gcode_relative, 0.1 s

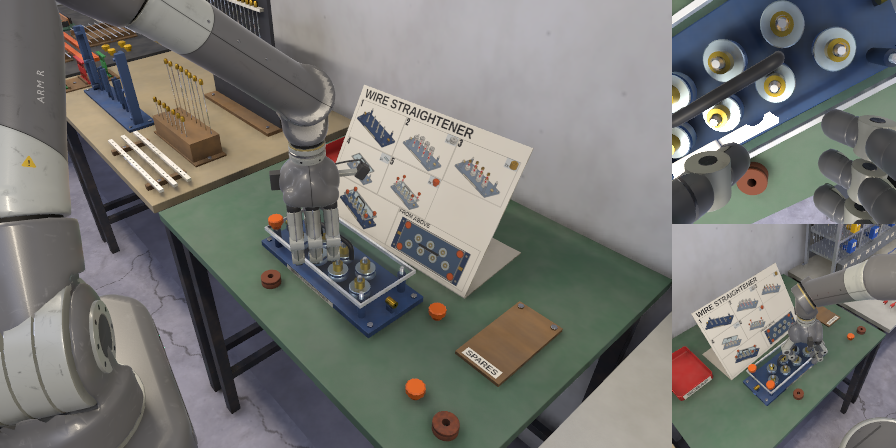R 470 270 125, 0 0 -100, -38 -92 0, 48, tips 0 -36 176, 30 34 178, 0 35 178, -30 34 178. Base. Camera 161 -420 725, 37 71 -60, 88 -48 -4

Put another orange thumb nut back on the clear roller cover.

G91 G1 X1.8 Y-25.4 Z-3.0 A-0.1 B0.1 C9.8 S48.5
